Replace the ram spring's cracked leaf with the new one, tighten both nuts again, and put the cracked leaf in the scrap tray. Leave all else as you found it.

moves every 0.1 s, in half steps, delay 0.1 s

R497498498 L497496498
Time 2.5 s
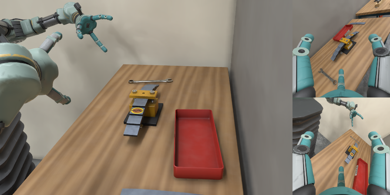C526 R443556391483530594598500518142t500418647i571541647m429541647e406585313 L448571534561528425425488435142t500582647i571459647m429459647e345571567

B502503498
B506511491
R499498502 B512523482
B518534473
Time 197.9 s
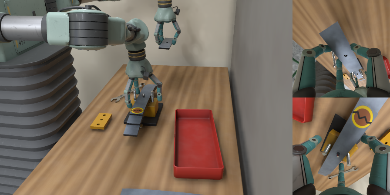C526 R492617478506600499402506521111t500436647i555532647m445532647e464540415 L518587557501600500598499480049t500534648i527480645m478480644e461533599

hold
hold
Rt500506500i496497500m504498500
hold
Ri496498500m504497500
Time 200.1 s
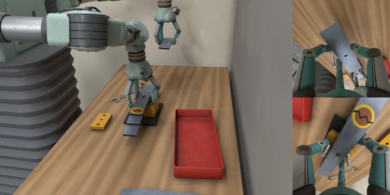C526 R492618478506600499402506521081t500457647i546527647m458526647e464541415 L518587557501600500598499480049t500534648i527480645m478480644e461533599

Rt500506500
Rt500506500m499499500
Rt500506500
Rt500506500
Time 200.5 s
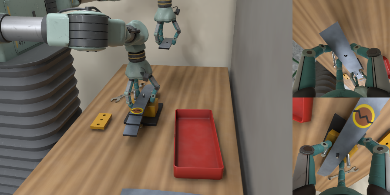C526 R492618478506600499402506521077t500464647i546527647m458526647e464541415 L518587557501600500598499480049t500534648i527480645m478480644e461533599

Rt500506500
Rt500506500m499499500
Rt500506498i492495500m507494499
Rt500514494i480488497m520487496
Rt500522490i469481492m530480491
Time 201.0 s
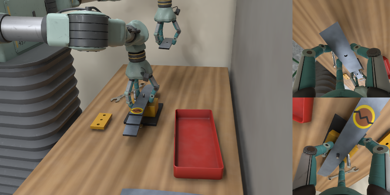C526 R492618478506600499402506521073t500469647i546527647m458527647e464540415 L518587557501600500598499480049t500534648i527480645m478480644e461533599

Rt500523490m527480491
Rt500529488i480480493m521478491
Rt500528489i489479495m513478493 Lt500469487
Rt500527489i491478495m512477493
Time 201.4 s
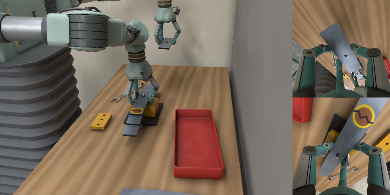C526 R492618478506600499402506521053t500470647i528525645m474525645e464541415 L518587557501600500598499480049t500534648i527480645m478480644e461533599

Ri492477495m511476493
Rm510475493
Ri493477495m509475494
Ri483482492m518481491
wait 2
R498494499i486482493m514480492
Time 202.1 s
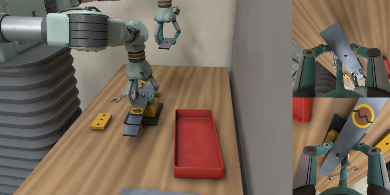C526 R492618478506600499402506521050t500470647i525524644m476524644e464541415 L518587557501600500598499480049t500534648i527480645m478480644e461533599

R498492499
R498490499
R499486497i488481494m513479493
R499482497
R499476497
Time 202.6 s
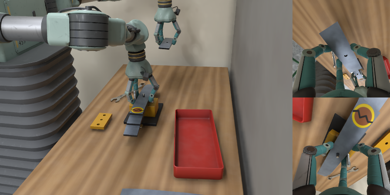C526 R492617478506600499402506521049t500470647i524524644m477524644e464540415 L518587557501600500598499480049t500534648i527480645m478480644e461533599

R498474499i490481494m512479493
R499472497
R499472497
R499472497i490480495m511478493
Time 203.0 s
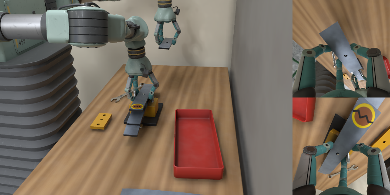C526 R492614478506600499402506521049t500469647i524524644m477524644e464538415 L518587557501600500598499480049t500534648i527480645m478480644e461533599

R499470497
R497470498
R496472499i488483493m513482492
R496470499
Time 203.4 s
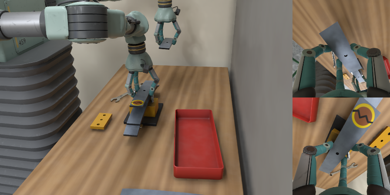C526 R492610478506600499402506521048t500469648i524523644m478523644e464535414 L518587557501600500598499480049t500534648i527480645m478480644e461533599

R496468499
R496468499
R497476498i490483495m510482494
R497486498
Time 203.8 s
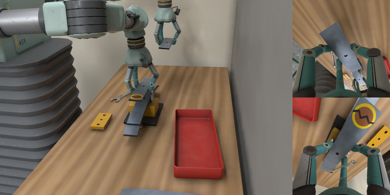C526 R492606478506600499402506521047t500469647i522523643m480523643e464532414 L518587557501600500598499480049t500534648i527480645m478480644e461533599

hold
hold
R498488496
R501484491
R510482480501498498500i491482495m510481494
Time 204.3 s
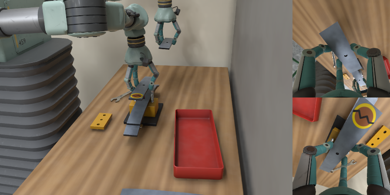C526 R492605478506600499402506521047t500469647i522523643m479523644e464532414 L518587557501600500598499480049t500534648i527480645m478480644e461533599

R522488467
R533492453503496499500
R541494441503496499500
R548494431504494498500
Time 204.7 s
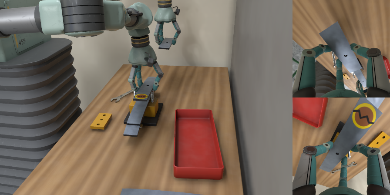C526 R497604472506600500402506519047t500469648i522523644m480523644e463531410 L518587557501600500598499480049t500534648i527480645m478480644e461533599

R553494422504494498500
R559494414504494498500
R565494408504494498500i492481495m509480494
R566494407504494498500
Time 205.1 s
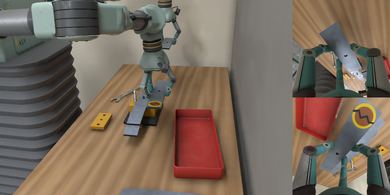C526 R507604458507600502401506516047t500469648i522523644m480523644e461531403 L518587557501600500598499480049t500534648i527480645m478480644e461533599

R567496405504492498500
R566500407504492498500
R565506408502492497500
R559512417502494497500
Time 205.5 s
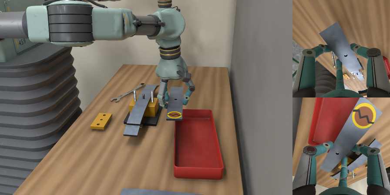C526 R520605442507600505401506511047t500469648i522523644m480523644e459533398 L518587557501600500598499480049t500534648i527480645m478480644e460533599

R552516424502494497500
R541518441
R528522456t500529487i492480495m508479493
R514526475501498498500
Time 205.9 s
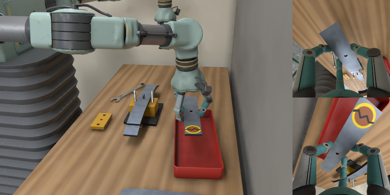C526 R530609429508599506401507508047t500468648i523523644m480523644e460537398 L518587557501600500598499480049t500534648i527480645m478480644e460533599

R504526486
R498522496
R496512499
R494504498
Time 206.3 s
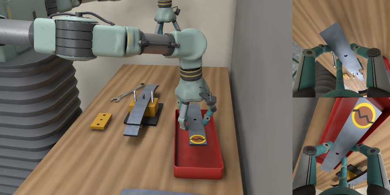C526 R532614427508599507401508507047t500468648i523523644m480523644e460541401 L518587557501600500598499480049t500534648i527480645m478480644e460533599

R494498498
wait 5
R493492500i493480495m507479494
hold
hold
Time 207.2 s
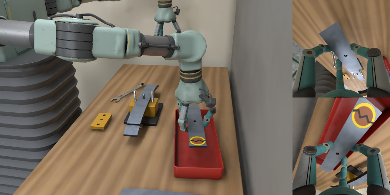C526 R532615427508599507401508508047t500468648i523523644m480523644e460542401 L518587557501600500598499480049t500534648i527480645m478480644e460533599

Ri489484494m511483493
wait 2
R494502498502500501500
R494512498
R494524498
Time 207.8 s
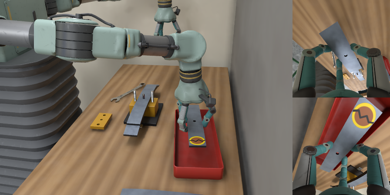C526 R531616427508599507401507508047t500469647i522523644m480523644e460542400 L518587557501600500598499480049t500534648i527480645m478480644e460533599

R497532498
R495540497
R494546498
R494542498
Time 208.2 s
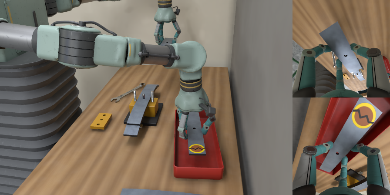C526 R532623427507599507401507508047t500469647i522523644m480523644e461546402 L518587557501600500598499480049t500534648i527480645m478480644e460533599

R493534500
R494520498
R494512498
hold
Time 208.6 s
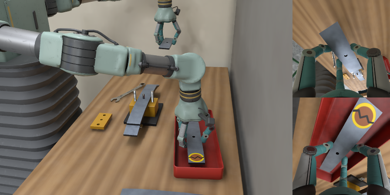C526 R531630427507599507401507508047t500469647i522523644m480523644e461551404 L518587557501600500598499480049t500534648i527480645m478480644e460533599

hold
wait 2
R494496498501502498500
R496500499
R494504498
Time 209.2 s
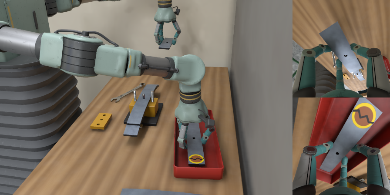C526 R532631427508599507401507508047t500469647i522523644m480523644e460552405 L518587557501600500598499480049t500534648i527480645m478480644e460533599

R494504501
R493504500
R493504500
R494492498
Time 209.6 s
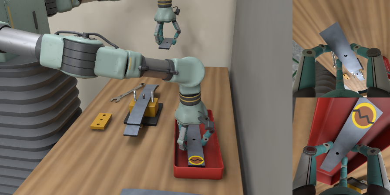C526 R532632427508599507401507509046t500469648i522523643m480523644e460553405 L518587557501600500598499480049t500534648i527480645m478480644e460533599

hold
R496492499
hold
hold
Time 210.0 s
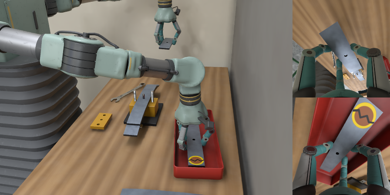C526 R532632427508599507401507508046t500469647i521523643m480523643e460553405 L518587557501600500598499480049t500534648i527480645m478480644e461533599

hold
R494496498i490486495m511484493
Rt500522491i494488497m507487495
Rt500504497i504495502m495494501
Rt500489499i515500504m484500503
Rt500486499i518502504m481502503
Rt500487499i520504503m481503502
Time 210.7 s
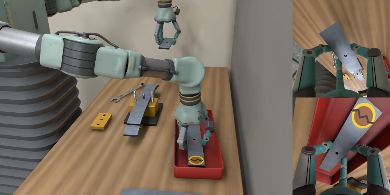C526 R532632427508599507401507508051t500464647i522522644m476522645e460553405 L518587557501600500598499480049t500534648i527480645m478480644e460533599

Rt500493500i518504502m489501501
Rt500498500i516502501m496499500
Rt500501500i514501501m500499500
Ri512501501
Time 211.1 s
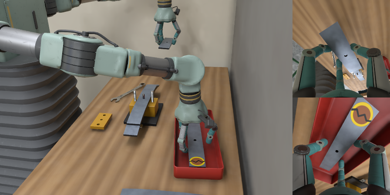C526 R532631428508599507401507509077t500453646i538524646m459524647e461553406 L518587557501600500598499480049t500534648i527480645m478480644e461533599

Ri510501501m501500500
hold
hold
R493486496i506502501
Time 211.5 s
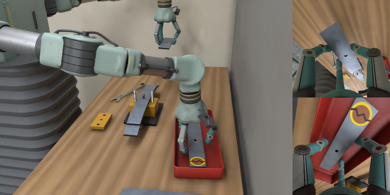C526 R532631428508599507401507509079t500454646i544523646m459524647e461553406 L518587557501600500598499480049t500534648i527480645m478480644e461533599

R493464496501498498500i505502502
R492434490501494498500i501501501
R486418481498484499500i493499500
R473432454497464498500i492498499
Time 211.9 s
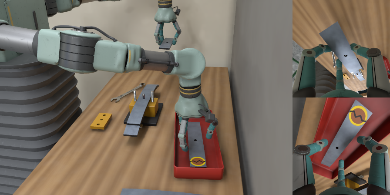C526 R531624426508599507401508507082t500454646i548525648m459524647e460549403 L518587557501600500598499480049t500534648i527480645m478480644e461533599

R461458424496442499500i493499499
R451482399494424498500
R449492388493414500500t500495500i503502500m496502500
R447498384493410500500t500490500i508505500m492504500
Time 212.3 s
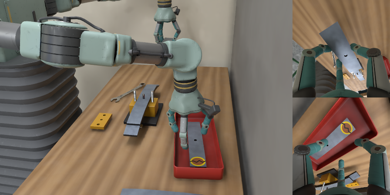C526 R525617413507600506405508471077t500454646i540523647m459524647e456542390 L518587557501600500598499480049t500534648i527480645m478480644e460533599

R447500384494410501500
R447500384496410499500i505503500m495503500
R446500386496408499500
R445500383496408499500
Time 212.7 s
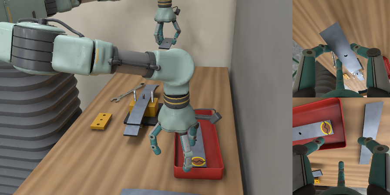C526 R517617393504600506434507425095t500444646i548528647m452527647e448539376 L518587557501600500598499480049t500534648i527480645m478480644e460533599

R448502390494412501500
R458514411496430502500
R470526440499452502500
R482532469499474502500
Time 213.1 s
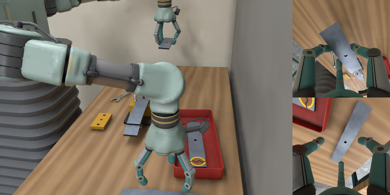C526 R509619375501600504478504403096t500444646i548528647m452528647e441538367 L518586557501600500598499480049t500534648i527480645m478480644e460533599

R492528487
R497518498
hold
hold
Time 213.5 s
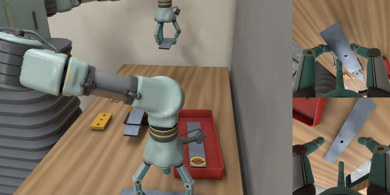C526 R507624372500600504486504401096t500444646i548528647m452528647e440541366 L518587557501600500598499480049t500534648i527480645m478480644e461533599

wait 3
R497498501
hold
R497498501
hold
hold
R497500501
R497504501
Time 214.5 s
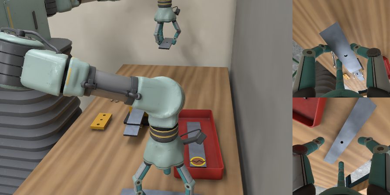C526 R508624372500600504485504401096t500444646i548528647m452528647e440542366 L518587557501600500598499480049t500534648i527480645m478480644e460533599

R496508499501502498500
R496510499
R494510498
R496510499
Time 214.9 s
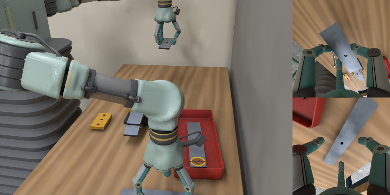C526 R508626372500600504485504401096t500444646i548528647m452528647e440543366 L518587557501600500598499480049t500534648i527480645m478480644e460533599

R496508499498502499500
R497510501
R497510501
R496510499
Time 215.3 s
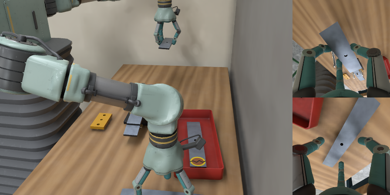C526 R508628372501600503484504401096t500444646i548528647m452528647e440544366 L518587557501600500598499480049t500534648i527480645m478480644e460533599

R496510499
R496510499
R496510499
R497508501
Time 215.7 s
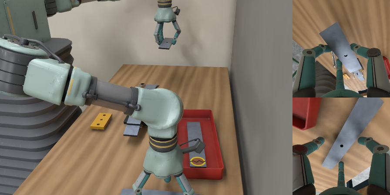C526 R507631372501600503484503401096t500444646i548528647m452528647e440546367 L518587557501600500598499480049t500534648i527480645m478480644e460533599

R497510501
R497510501
R496510499
R496510499
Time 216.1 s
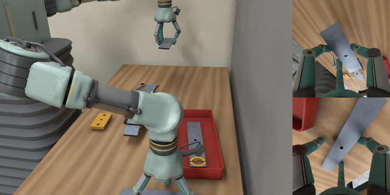C526 R508633372501600503484503401096t500444646i548528647m451528647e441547367 L518587557501600500598499480049t500534648i527480645m478480644e460533599

R496498499
hold
hold
hold
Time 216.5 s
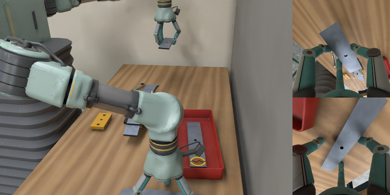C526 R508633372500600503484503401096t500444646i548528647m451528647e441547368 L518587557501600500598499480049t500534648i527480645m478480644e461534599

hold
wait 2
R496504499501500498500
R494510498t500506500i497498500m504498500
R493512500i496498500
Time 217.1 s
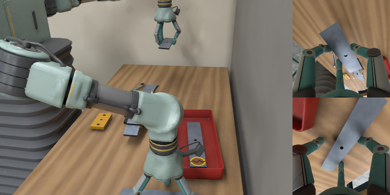C526 R508633372501600503484503401096t500444646i548528647m451528646e441547367 L518587557501600500598499480049t500534648i527480645m478480644e461533599

Rt500506500m505497500
Rt500505500i495498500m505497500
Rt500504500
Rt500504500i495497500m505497501
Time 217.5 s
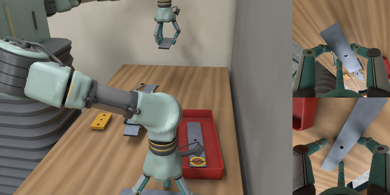C526 R507633372501600503484503401089t500452646i547527646m452527646e441547368 L518587557501600500598499480049t500534648i527480645m478480644e461533599

Rt500505500
Ri495497500
Rt500504501
Rt500504501i495497501m501500501
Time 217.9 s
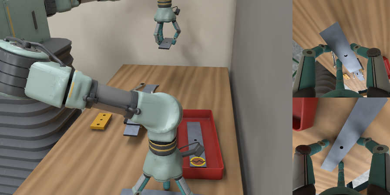C526 R507633372501600502484502401084t500457646i545526646m452527646e441547368 L518587557501600500598499480049t500534648i527480645m478480644e461534599

Rt500505500
Rt500506500
Rt500506499i500499500
Rt500506500
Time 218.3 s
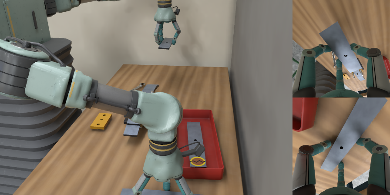C526 R507633372501600502483502401080t500463647i544526647m451527646e441547368 L518587557501600500598499480049t500534648i527480645m478480644e461534599

Rt500505500
Rt500505500i500499500
Rt500501500i498499501m503499501
Rt500504499i493495500m507496501
hold
Rm508495501
Rt500505499
